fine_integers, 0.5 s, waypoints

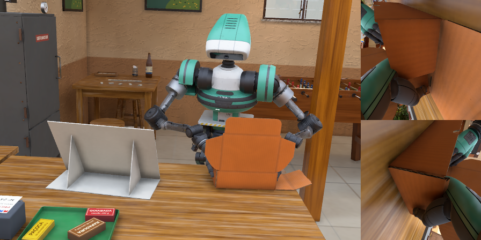R 572 51 819, 76 14 -64, -27 96 -11, 4, tips 17 37 124, 23 55 124, 4 55 123, -12 54 121, -28 56 109. L 527 285 802, 74 18 -65, -16 98 9, 0, tips 16 -42 122, 19 -55 124, 4 -51 122, -13 -52 122, -28 -54 109. Base. Camera 2090 283 1461, -93 -24 -26, -26 96 4
57192,5058,81862,-3705,22297,203,362,1683,3667,12362,2251,5518,12439,402,5541,12307,-1204,5421,12120,-2770,5618,10913,52709,28513,80191,-1321,22774,1865,0,1552,-4196,12188,1942,-5522,12445,413,-5148,12245,-1263,-5206,12155,-2792,-5366,10909,0,0,0

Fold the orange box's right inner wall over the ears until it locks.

57192,5058,79462,-3405,22394,1206,0,1465,4842,11950,2083,5036,12253,452,5594,12309,-1216,5286,12079,-2799,5650,10912,52759,28332,79403,-1252,22899,1845,0,1851,-6898,10787,1972,-3329,11350,456,-4585,11953,-1266,-5215,12161,-2774,-5446,10908,26,32,1
